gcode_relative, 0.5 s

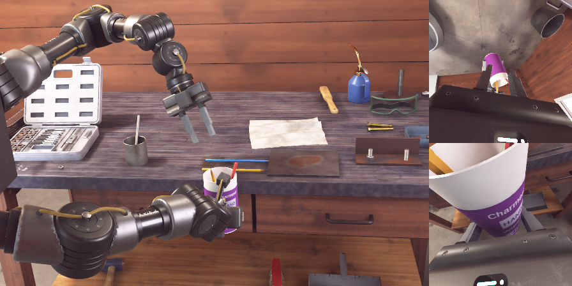R 587 249 865, -2 86 -50, 100 2 0, 76. L 527 381 1017, 41 -35 -84, 91 9 41, 36. Camera 796 -956 1609, -16 90 -41, 99 15 -6

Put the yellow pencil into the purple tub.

T1 G91 G1 X0.0 Y0.0 Z0.0 A0.0 B0.0 C0.0 S69.8
T2 G91 G1 X-16.7 Y62.7 Z-23.9 A21.7 B-5.6 C-21.8 S35.5
